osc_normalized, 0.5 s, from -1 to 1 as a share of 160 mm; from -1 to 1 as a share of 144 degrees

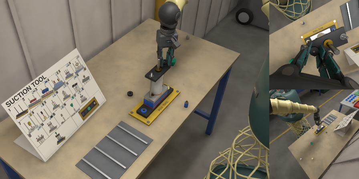R 555 -201 242, 0 1 -100, 94 35 0, 25. Base. Camera 521 848 1058, 11 -71 -69, -99 -16 1

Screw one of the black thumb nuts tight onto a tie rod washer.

[0.002, 0.000, -0.001, 0.001, 0.000, -0.416, 0.58, 0.000, 0.000, 0.000]
